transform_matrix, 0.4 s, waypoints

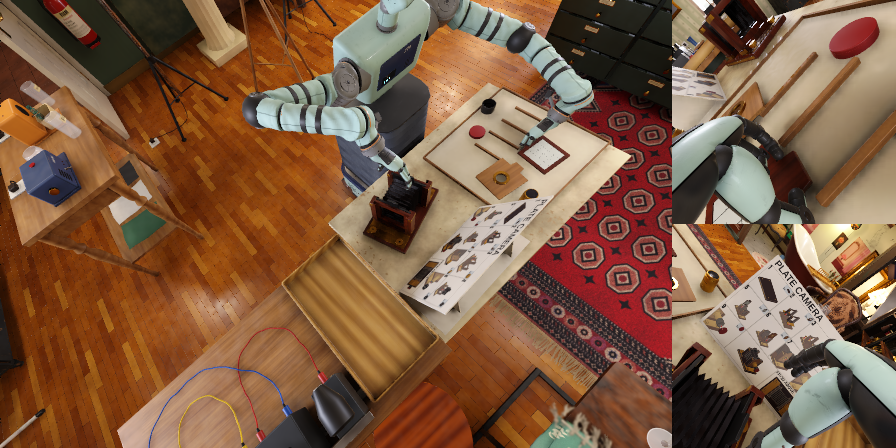R 459 -341 292, 0 0 -100, 98 17 0, 81, tips 13 -10 103, 18 89 104, 3 90 105. L 592 212 12, -5 1 -100, 10 100 0, 22, tips 14 -15 91, 15 -62 92, 5 -38 53. Base. Camera 807 -663 1037, -43 13 -89, 64 74 -20
right matrix: -0.173 0.985 0.001 0.459 0.985 0.173 -0.003 -0.341 -0.003 0.000 -1.000 0.292; gripper: 0.081; thumb: 0.013 -0.010 0.103; index: 0.018 0.089 0.104; middle: 0.003 0.090 0.105
left matrix: -0.994 0.097 -0.053 0.592 0.097 0.995 0.005 0.212 0.053 0.000 -0.999 0.012; gripper: 0.022; thumb: 0.014 -0.015 0.091; index: 0.015 -0.062 0.092; middle: 0.005 -0.038 0.053
base: 0.000 0.000 0.000

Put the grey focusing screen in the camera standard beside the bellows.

right matrix: -0.173 0.985 0.001 0.459 0.985 0.173 -0.001 -0.341 -0.001 0.001 -1.000 0.291
left matrix: -0.989 0.096 -0.112 0.590 0.096 0.995 0.010 0.212 0.113 -0.001 -0.994 0.021; gripper: 0.007; thumb: 0.015 -0.031 0.086; index: 0.017 -0.046 0.085; middle: 0.005 -0.037 0.054
